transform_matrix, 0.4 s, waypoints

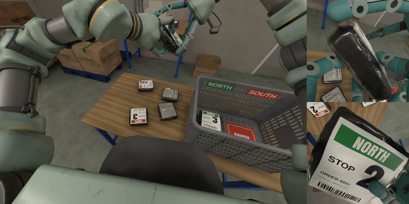R 554 4 1170, -2 66 -75, -78 46 42, 142, tips 0 -87 143, 79 45 141, -77 44 142. L 529 32 1167, 77 -49 -41, 0 -64 76, 42, tips 0 38 146, 20 -14 144, -20 -13 145. Base. Camera 103 11 1311, 63 9 -77, 14 -99 0
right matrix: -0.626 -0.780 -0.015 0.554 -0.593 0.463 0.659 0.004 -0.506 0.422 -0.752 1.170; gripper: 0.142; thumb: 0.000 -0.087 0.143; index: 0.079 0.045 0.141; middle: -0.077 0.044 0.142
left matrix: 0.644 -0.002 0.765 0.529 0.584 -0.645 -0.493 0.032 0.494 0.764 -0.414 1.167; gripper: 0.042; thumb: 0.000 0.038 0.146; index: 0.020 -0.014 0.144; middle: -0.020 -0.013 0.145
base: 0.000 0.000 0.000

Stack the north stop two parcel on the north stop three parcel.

right matrix: -0.626 -0.779 -0.015 0.554 -0.592 0.463 0.659 0.005 -0.507 0.422 -0.752 1.169; thumb: 0.000 -0.078 0.147; index: 0.074 0.044 0.144; middle: -0.077 0.044 0.143
left matrix: 0.642 -0.004 0.767 0.529 0.585 -0.643 -0.494 0.032 0.495 0.765 -0.411 1.168; gripper: 0.026; thumb: 0.000 0.004 0.132; index: 0.009 0.010 0.134; middle: -0.012 0.010 0.136
